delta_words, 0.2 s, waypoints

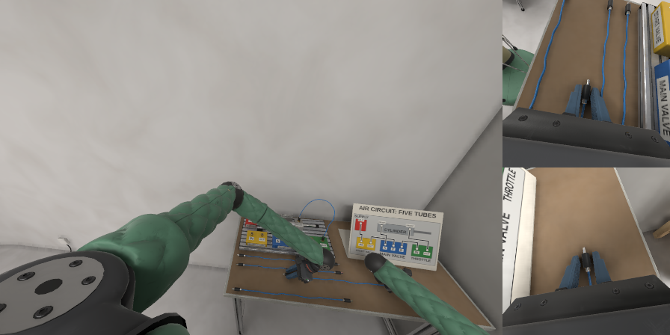R 664 892 371, 64 77 -7, -11 0 -99, 25. L 181 892 424, -64 76 7, 11 0 99, 18. Base. Camera 908, 0 53 85, 100 1 0

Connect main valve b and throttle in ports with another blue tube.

R down 1 tipaway 0 close 24 L down 1 near 1 tipaway 0 close 18 B500500500
